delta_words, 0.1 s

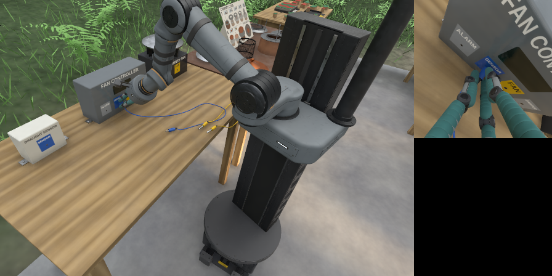R -309 599 867, -62 67 41, -57 -74 36, 15. Base. Camera 1477, 6 66 75, 100 -8 0

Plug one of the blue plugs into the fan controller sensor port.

R left 10 up 3 away 6 tipaway 1 tipleft 1 close 15 B500500500
